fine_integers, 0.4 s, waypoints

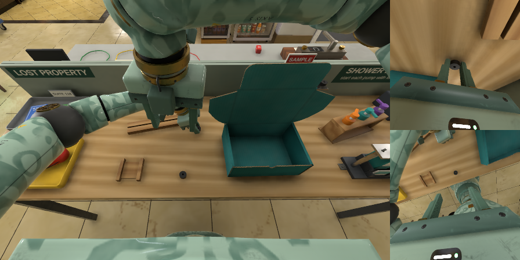R 339 42 1095, 1 0 -100, -12 -99 0, 64. L 526 -5 819, -1 -37 -93, 100 -2 0, 24. Base. Head 0 55. Camera 142 0 1353, 57 0 -82, 0 -100 0
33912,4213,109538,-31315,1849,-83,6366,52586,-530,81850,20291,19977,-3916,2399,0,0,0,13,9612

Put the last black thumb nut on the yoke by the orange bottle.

33907,4229,109543,-31317,1850,-86,6366,52599,-440,82431,20294,19980,-3924,1401,2,-2,-1,18,9609
